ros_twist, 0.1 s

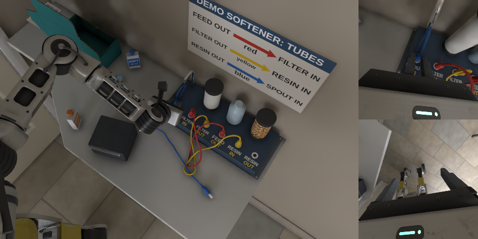R 370 -160 269, 0 0 -100, 0 -100 0, 110. L 492 442 65, 43 58 -69, 80 -60 0, 15. Base. Camera 427 -75 1005, 7 44 -90, 99 -16 0

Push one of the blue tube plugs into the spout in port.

right_twist: {linear: {x: 0.000, y: 0.000, z: 0.000}, angular: {x: 0.00, y: 0.00, z: 0.00}}
right_gripper: {position: 0.110}
left_twist: {linear: {x: 0.000, y: 0.000, z: 0.000}, angular: {x: 0.00, y: 0.00, z: 0.00}}
left_gripper: {position: 0.000}
cmd_vel: {linear: {x: 0.000, y: 0.000}, angular: {z: 0.00}}
